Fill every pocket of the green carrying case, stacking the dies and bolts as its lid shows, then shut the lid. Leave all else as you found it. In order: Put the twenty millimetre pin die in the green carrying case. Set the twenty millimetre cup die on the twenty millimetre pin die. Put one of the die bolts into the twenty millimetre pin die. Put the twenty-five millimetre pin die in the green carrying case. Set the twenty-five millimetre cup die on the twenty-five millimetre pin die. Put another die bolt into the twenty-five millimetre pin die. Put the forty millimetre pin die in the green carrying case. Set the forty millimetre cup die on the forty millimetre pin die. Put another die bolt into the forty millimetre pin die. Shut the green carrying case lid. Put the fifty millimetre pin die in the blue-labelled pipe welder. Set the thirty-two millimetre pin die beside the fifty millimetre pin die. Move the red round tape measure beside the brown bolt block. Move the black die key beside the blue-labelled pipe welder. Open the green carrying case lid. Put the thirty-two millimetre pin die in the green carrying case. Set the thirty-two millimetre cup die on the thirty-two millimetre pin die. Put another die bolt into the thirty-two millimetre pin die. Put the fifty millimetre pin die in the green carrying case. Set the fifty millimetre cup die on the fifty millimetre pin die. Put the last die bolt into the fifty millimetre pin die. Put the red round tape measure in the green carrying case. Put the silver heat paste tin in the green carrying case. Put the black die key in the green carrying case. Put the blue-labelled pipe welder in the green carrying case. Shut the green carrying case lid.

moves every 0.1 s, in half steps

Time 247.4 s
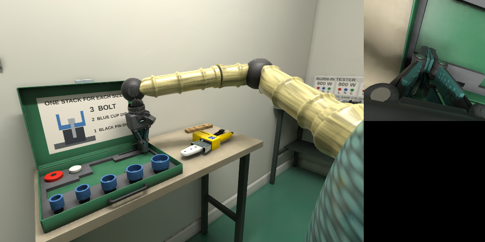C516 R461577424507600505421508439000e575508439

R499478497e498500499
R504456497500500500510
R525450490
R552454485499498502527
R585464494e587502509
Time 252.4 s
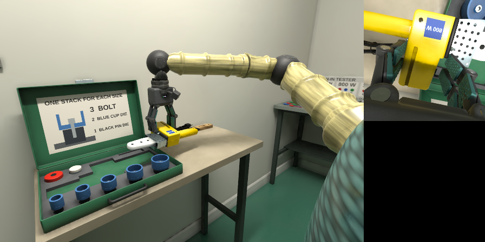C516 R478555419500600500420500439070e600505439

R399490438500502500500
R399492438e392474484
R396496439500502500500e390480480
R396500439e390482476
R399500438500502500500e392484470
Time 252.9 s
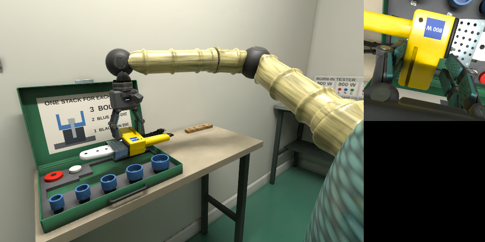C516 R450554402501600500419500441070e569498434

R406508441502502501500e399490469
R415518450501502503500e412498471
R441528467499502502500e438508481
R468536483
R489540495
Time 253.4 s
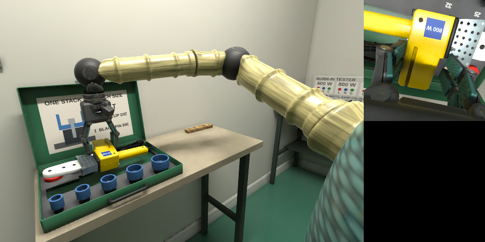C516 R434562392500600500418500443070e549498428

R498534499
R502518501
hold
hold
R500496500501500498500
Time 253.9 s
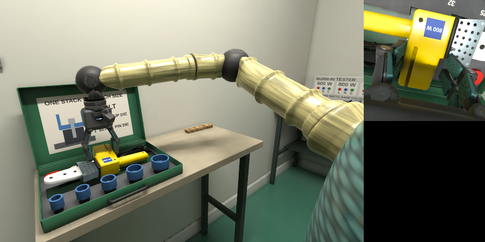C516 R434567392500600500418500443070e548500428

R500496500499500497500
R502500501493502492500
R504504502487504489500
R502506501487506489500
R502506501491504491500
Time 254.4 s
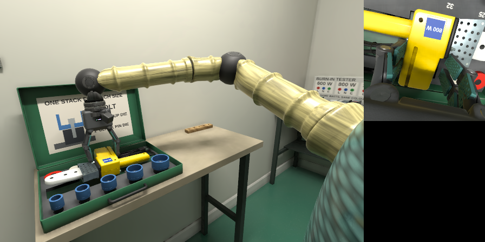C516 R434568393507599491416501445070e547502428

R503504499494502495500e496516505
R502506501
R502506501
R501504498
R499504497
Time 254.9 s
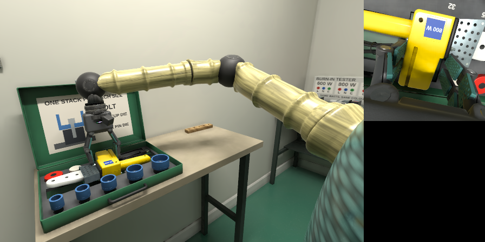C516 R435571393509599490416502445070e546505429

R498506499
hold
hold
R500496500500500500500
hold
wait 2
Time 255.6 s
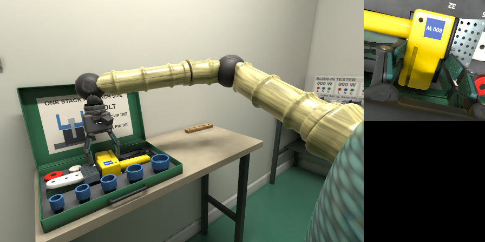C516 R434571393509599490416502445070e545505429

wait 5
R501500498500500500514
hold
hold
hold
R500500500
hold
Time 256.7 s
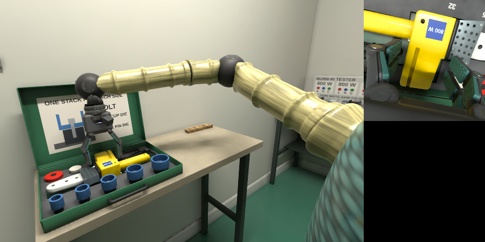C516 R435571393509599490416502445084e545505429

hold
R500482500501500503500
R500462500501502503500
R502442496501508503500
R500430496499514502496e510474494
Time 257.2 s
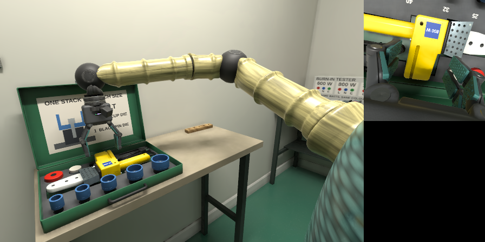C516 R435562392507599490414501449084e547501428

R503410495499520502500e513466491
R505394494501528503496e519450485
R507384490502534505500e522442482
R503384493502538505495e521444479
R494388508502544505500e514446476
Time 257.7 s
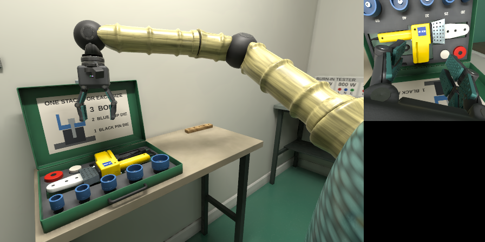C516 R435532391499600490403497477073e552488424

R483392525503548504495e505446471
R474398536505556504500e496448467
R466410543506562505495e491452464
R462428551506566505500e485456462
R460442556508566506494e478462463
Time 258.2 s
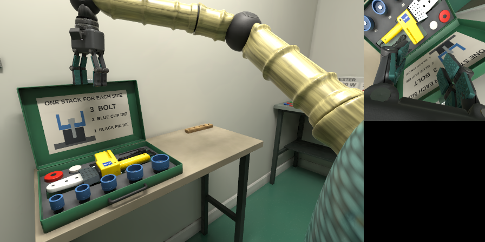C516 R427508403491600497406492534059e551474415

R459460558509568504500e469470463
R457472557510568503496e463476462
R460486554510562503500e459484465
R467494546508552502500e462490468
R481500526506530501500e476494482
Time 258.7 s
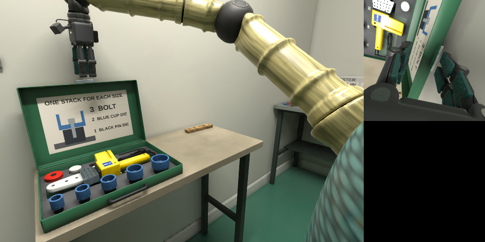C516 R417502417491599510438487578052e541469405

R492500507
hold
hold
R500502500
hold
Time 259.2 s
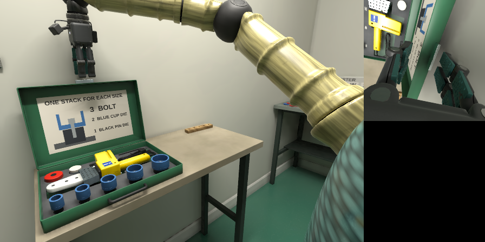C516 R417502418491599511439486578052e540468404

hold
R500502500
hold
hold
hold
R496520503
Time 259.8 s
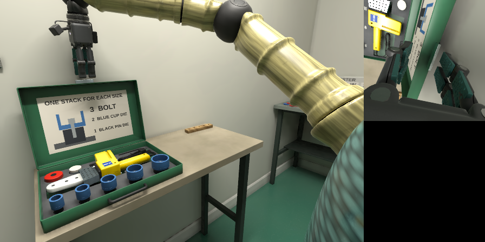C516 R417503418491599511439486578052e540468405

R496540505
R495548506
R499540502500500500496
R514520480498500499500e514506513
R532500458495500496500e527494509
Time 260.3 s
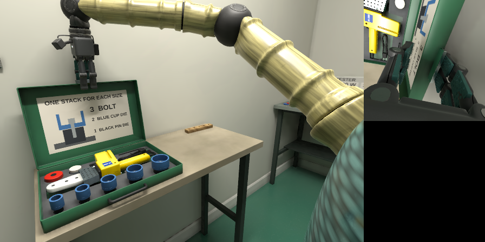C516 R417512418491599511439486578049e541471408

R546490438494500495500e535484506
R552490430494500495500e542480505
R554492429494500495500e542482505
R554498429492500494484e539486506
R554506430492500494500e535488506
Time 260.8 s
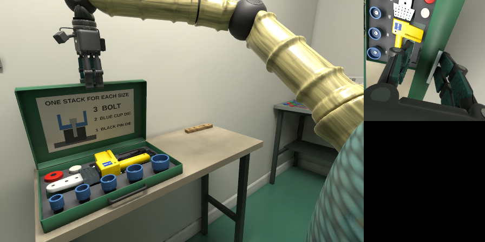C516 R431511400496600506439493579047e552466409

R551514431492500494479e534492508
R550524433e536494508
R549532435500500500500e536492508
R546538438505500504500e539492508
R545542439510500507500e537488502
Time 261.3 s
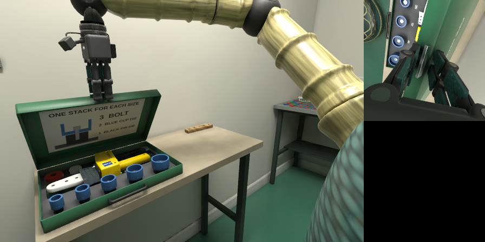C516 R444517383497600504439495579026e563463411

R543548443514500511500e537486498
R540552448519500516500e537480491
R537558451523500518500e531476486
R534562452524500518500e522474482
R532566458526500519500e511474477
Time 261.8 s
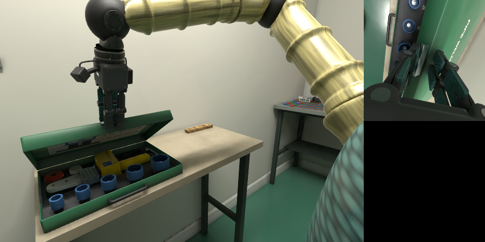C516 R456534367481595524442469575027e572457408

R530568461527500522500e501472471
R525570463527500522500e485470466
R522574468528500520500e468472460
R518574473526500519500e454476458
R515568478524500518500e444482460
